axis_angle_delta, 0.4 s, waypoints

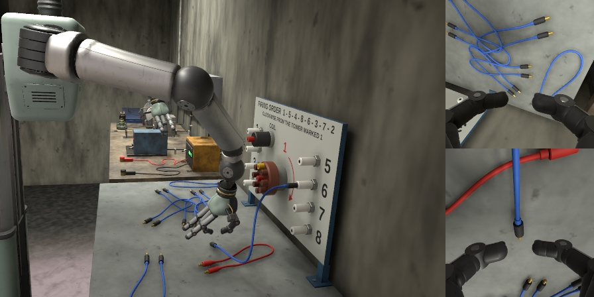R 535 -147 59, -10 18 -98, -99 -10 8, 25, tips 0 -22 129, 23 102 129, 0 21 130, -23 100 132. L 442 428 255, 20 -34 -92, 1 94 -35, 24, tips 0 22 129, 23 -103 129, 0 -20 130, -23 -103 129. Base. Camera 224 -1206 602, 28 93 -23, 96 -27 6

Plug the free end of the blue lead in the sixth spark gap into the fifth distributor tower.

right position: -0.4 0.8 -5.2; rotation: -0.99 -0.15 -0.01 5.2; gripper: 2.5; thumb: 0.0 0.0 0.0; index: 0.0 -0.1 0.0; middle: 0.0 0.0 0.0; ring: 0.0 0.4 -0.4
left position: 0.0 -0.1 0.0; rotation: 0.92 -0.07 -0.39 0.1; gripper: 2.4; thumb: 0.0 0.0 0.0; index: 0.0 0.0 0.0; middle: 0.0 0.0 0.0; ring: 0.0 0.0 0.0
base: 0.0 0.0 0.0
